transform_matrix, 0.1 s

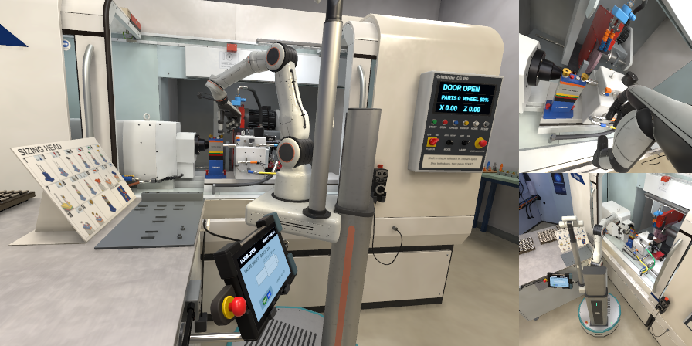R 552 -325 1194, 2 -5 -100, -3 -100 5, 23, tips 23 36 155, 24 97 156, 8 62 105, -14 57 94, -30 55 85. Base. Camera -175 939 1273, 37 -91 -20, -92 -38 4
matrix: 0.999 -0.028 0.023 0.552 -0.027 -0.999 -0.046 -0.325 0.024 0.045 -0.999 1.194; gripper: 0.023; thumb: 0.023 0.036 0.155; index: 0.024 0.097 0.156; middle: 0.008 0.062 0.105; ring: -0.014 0.057 0.094; little: -0.030 0.055 0.085
base: 0.000 0.000 0.000

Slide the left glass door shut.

matrix: 0.999 -0.028 0.024 0.551 -0.027 -0.999 -0.046 -0.325 0.025 0.045 -0.999 1.194; thumb: 0.023 0.035 0.155; ring: -0.014 0.057 0.093; little: -0.030 0.056 0.085
base: -0.026 0.002 0.041
